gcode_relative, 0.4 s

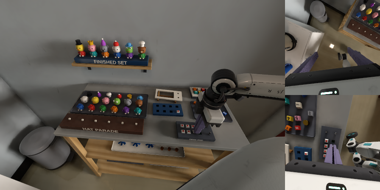R 286 -392 46, 0 0 -100, -83 55 0, 3. L 508 302 311, 0 0 -100, 0 -100 0, 128. Base. Head -29 42. Camera 143 -40 518, 65 -36 -67, -48 -88 0

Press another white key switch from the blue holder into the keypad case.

T1 G91 G1 X-0.1 Y0.1 Z-11.3 A0.0 B0.0 C0.0 S0.0
